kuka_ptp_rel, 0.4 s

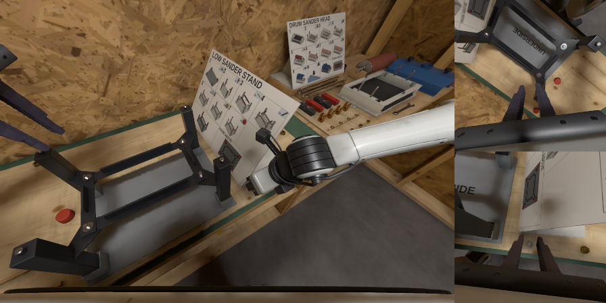R joints 100 37 -118 129 -120 59 73, 401 -87 46, 33 19 -93, 50 -87 0, 33. L joints 117 75 -82 124 -78 108 -55, 367 339 284, 23 7 -97, -94 27 -21, 27. Torso joints 354. Base. Head 0 50. Camera 147 0 503, 64 0 -77, 0 -100 0

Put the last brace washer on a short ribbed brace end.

R: PTP_REL {A1 -2.03, A2 -0.98, A3 -2.16, A4 -1.27, A5 -3.71, A6 -1.50, A7 1.66}
L: PTP_REL {A1 -0.14, A2 0.07, A3 -0.10, A4 0.08, A5 -0.14, A6 -0.16, A7 -0.03}
SET_torso({t1 1.1})
